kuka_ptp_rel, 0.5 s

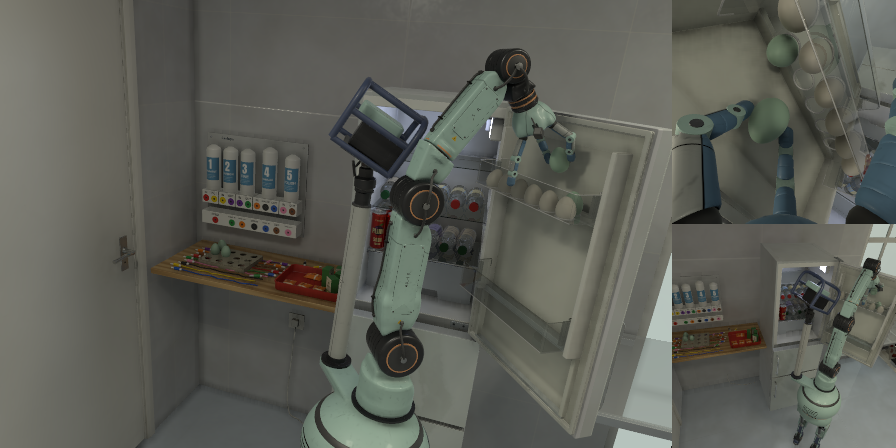R joints 8 -8 40 -1 107 -124, 325 -44 742, 59 -10 -80, -33 88 -35, 96, tips 0 -46 146, 97 56 127, -7 7 147. Torso joints 317. Base. Camera -571 -948 925, 36 88 -31, 93 -35 7

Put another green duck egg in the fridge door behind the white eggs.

PTP_REL {A1 -0.53, A2 2.23, A3 4.70, A4 -0.22, A5 3.72, A6 -0.26}
GRIP(81.0)
SET_base({forward 0.3, left -0.1, turn_left -0.01})
